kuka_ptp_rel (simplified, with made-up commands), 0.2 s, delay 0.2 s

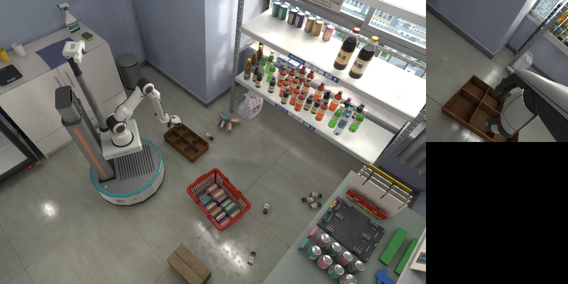R joints -21 49 125 -6 -33 15, 498 222 319, -7 0 -100, 86 50 -5, 60, tips 21 26 176, 34 107 178, 9 107 178, -14 57 94, -30 56 85. Torso joints 198. Base. Camera 305 -1446 2333, 20 56 -81, 95 -33 1

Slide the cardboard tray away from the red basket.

PTP_REL {A1 1.63, A2 5.41, A3 -1.87, A4 2.06, A5 -5.11, A6 -0.48}
GRIP(60.2)
